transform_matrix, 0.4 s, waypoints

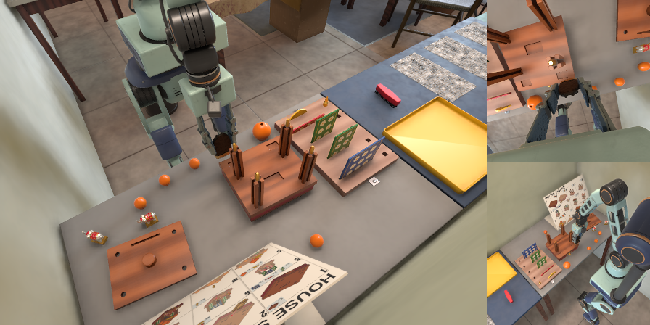R 402 -41 121, 8 3 -100, -3 -100 -3, 46. Base. Camera 804 -210 629, -50 29 -81, 54 84 -4
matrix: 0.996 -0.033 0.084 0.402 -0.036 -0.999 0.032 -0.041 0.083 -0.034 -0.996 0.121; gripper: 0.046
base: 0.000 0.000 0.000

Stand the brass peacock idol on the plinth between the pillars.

matrix: 0.989 -0.060 0.133 0.438 -0.067 -0.996 0.054 0.027 0.130 -0.062 -0.990 0.161; gripper: 0.036
